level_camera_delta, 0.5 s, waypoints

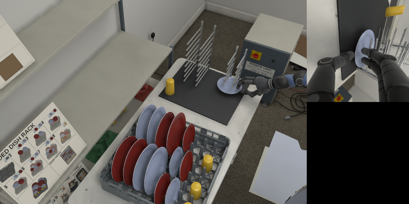R 524 1430 1361, -68 61 40, -52 -80 31, 19, tips 0 -22 176, 15 19 178, -15 21 178. Base. Camera 2219, -1 75 66, 100 1 0

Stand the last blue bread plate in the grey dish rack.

R493507504500500500485t500508500i500491500m500493500 B500500500
